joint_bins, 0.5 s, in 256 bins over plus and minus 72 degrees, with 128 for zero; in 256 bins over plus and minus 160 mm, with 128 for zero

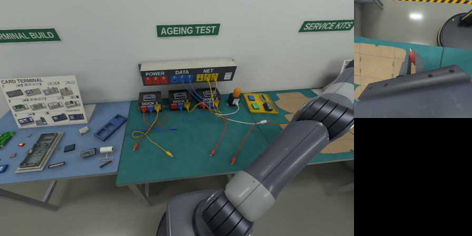R joints 58 59 21 -24 104 94, 308 -572 222, -38 -14 -92, -38 92 2, 13. Torso joints 429. Base. Head -6 47. Camera 20 143 654, 68 -7 -73, -10 -99 0

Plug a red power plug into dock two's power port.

122 140 116 122 108 88 1 128 128 128 128 128 128
